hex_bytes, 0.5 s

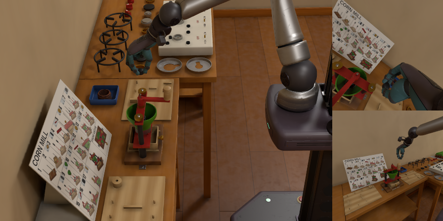R -140 1005 1470, 0 100 0, -100 0 5, 11, tips 15 32 124, 24 56 125, 7 59 125, -10 42 56, -22 42 51. Base. Camera 1279, -3 63 78, 100 5 0

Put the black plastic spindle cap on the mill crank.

AE6837884800800800FFF800800800800800800800800800800800800800800800800800800
